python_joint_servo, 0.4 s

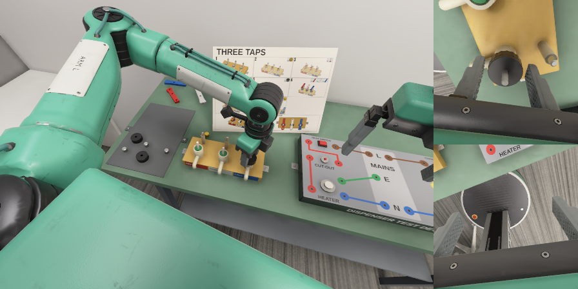R joints 114 45 -84 127 -63 97 -95, 395 -156 288, 0 0 -100, 0 -100 0, 110. L joints 98 30 -105 120 91 -78 163, 451 74 76, 0 1 -100, 96 -28 0, 51. Torso joints 614. Base. Head 25 52. Camera 123 31 544, 55 26 -79, 43 -90 0
right.servo_j([1.987, 0.784, -1.469, 2.222, -1.095, 1.697, -1.657])
right.gripper.move(0.110)
left.servo_j([1.715, 0.525, -1.825, 2.102, 1.586, -1.359, 2.852])
left.gripper.move(0.051)
torso.move(0.614)
base.move(0.000, 0.000, 0.000)
head.move(0.441, 0.908)

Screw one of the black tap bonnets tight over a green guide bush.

right.servo_j([1.987, 0.784, -1.469, 2.222, -1.095, 1.697, -1.656])
left.servo_j([1.712, 0.526, -1.821, 2.103, 1.586, -1.363, 2.189])
left.gripper.move(0.037)
